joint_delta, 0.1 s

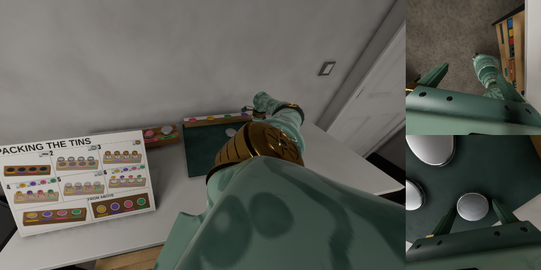R joints 123 117 -121 42 114 -92 -44, 21 -805 25, 1 0 -100, -1 -100 0, 84. L joints 163 59 -137 119 158 -109 81, 360 309 330, 0 0 -100, 0 -100 0, 110. Torso joints 369. Base. Head -70 39. Camera 85 -81 537, 27 -73 -63, -94 -34 0

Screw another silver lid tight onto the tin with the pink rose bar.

R501501497501498503499500 B500500500 E501500
